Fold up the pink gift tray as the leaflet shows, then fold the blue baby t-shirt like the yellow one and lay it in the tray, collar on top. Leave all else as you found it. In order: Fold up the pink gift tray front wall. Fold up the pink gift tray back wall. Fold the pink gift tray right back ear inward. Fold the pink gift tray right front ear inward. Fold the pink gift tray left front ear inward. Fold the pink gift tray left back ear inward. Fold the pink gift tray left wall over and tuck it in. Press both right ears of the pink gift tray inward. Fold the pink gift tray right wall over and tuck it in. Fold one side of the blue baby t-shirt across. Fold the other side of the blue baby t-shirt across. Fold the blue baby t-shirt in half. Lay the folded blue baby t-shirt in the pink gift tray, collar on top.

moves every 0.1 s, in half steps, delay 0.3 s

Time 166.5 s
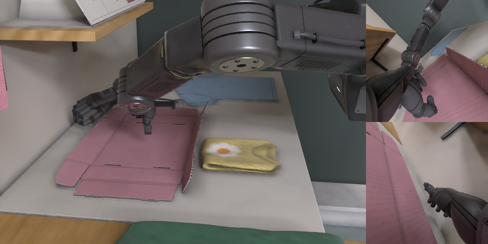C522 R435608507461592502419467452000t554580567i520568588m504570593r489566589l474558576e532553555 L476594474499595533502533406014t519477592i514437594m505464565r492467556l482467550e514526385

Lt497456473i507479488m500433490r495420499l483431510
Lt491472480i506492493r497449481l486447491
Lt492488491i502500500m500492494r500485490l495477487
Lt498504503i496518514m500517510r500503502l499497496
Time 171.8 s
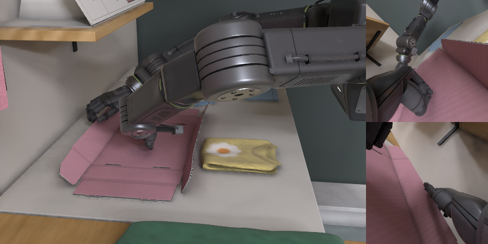C522 R446606505466594493417467455000t554580567i519567588m504571593r489566589l474558576e538554563 L476607474499594533502533406000t518463567i514460605m505464562r492466556l481468551e512536386

R524482495490498497500
R524484495490498497500
R526486495i501497498
R526488495
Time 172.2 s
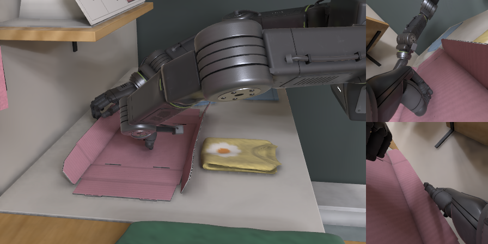C522 R450604505468594488416466457000t554580567i519569588m504571593r489566589l474558576e540554566 L476607474499594533502533406000t518463567i514460605m505464562r492466556l481468551e512537386

R526490495497500500500i501496498
R526492495
R526494495
R528498493e512496514
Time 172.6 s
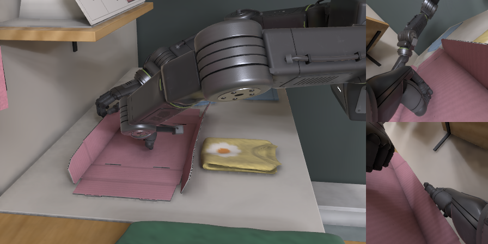C522 R453603504469594486416466458000t554580567i520569588m504571593r489566589l474558576e542554569 L476607474499594533502533406000t518463567i514460605m505464562r492466556l481468551e512537386

R526500495i500495498e508502509
R526502495
R526504495
R526508495
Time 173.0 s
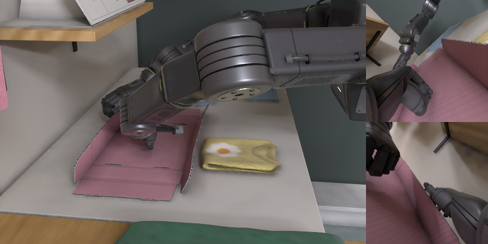C522 R457603504469594485416466458000t554580567i520569588m504571593r489566589l474558576e544554571 L476607474499594533502533406000t518463567i514460605m505464562r492466556l481468551e512537386

R526510495
R524512495i500494498
R521514496
R515512497 Li500498500
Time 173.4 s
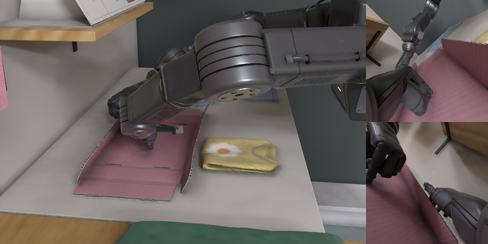C522 R461604503469594485416466459000t554580567i519569588m504571593r489566589l474558576e546556572 L476607474499594533502533406000t518463567i514459605m505464562r492466556l481468551e512537386

hold
R506504499i500494499
hold
Ri501493499
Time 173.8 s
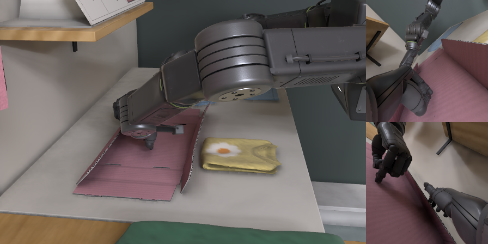C522 R463605503469594485416465459000t554580567i519568588m504571593r489566589l474558576e547558573 L476607474499594533502533406000t518463567i514459605m505464562r492466556l481468551e512537386

Li499500500
R500500500
R496492499
R486486502
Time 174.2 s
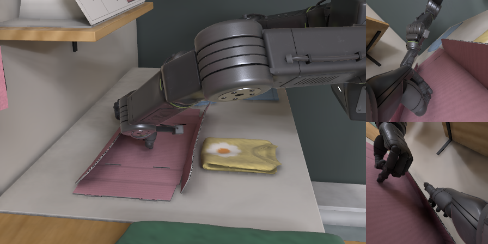C522 R464605503469594485416465459000t554580567i519568588m504571593r489566589l474558576e547558573 L476607474499594533502533406000t518463567i515459604m505464562r492466556l481468551e512537386

R475482503 Li500500501
R464484505 Li500501500
R458488506
R454494508i499499500 Li500501500
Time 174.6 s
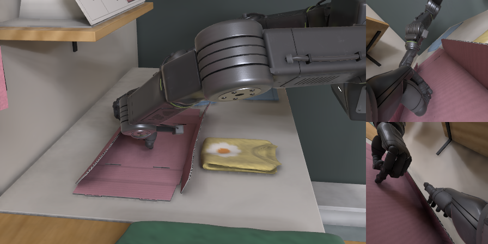C522 R462603503469594485416465458000t554580567i520565588m504571593r489566589l474558576e546556573 L476607474499594533502533406000t518463567i514459604m505464562r492466556l481468551e512537387

R457502507 Li500502500
R458506506i499501500
R462512507500500500500i500502501 Li499500500
R466504515499496502500i500502501e481478483
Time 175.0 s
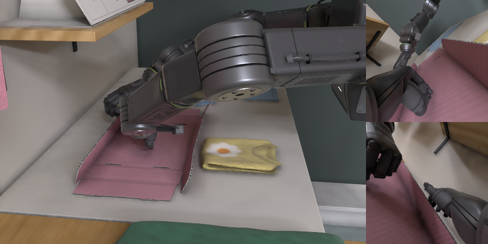C522 R455602504469594485416466458000t554580567i520563587m504571593r489566589l474558576e542554569 L476607474499594533502533406000t518463567i514460605m505464562r492466556l481468551e512537387

R471482531496490505500i500503501
R476460547496484509500
R485450559494484511500e508448519
R490450566494484511500e525486529
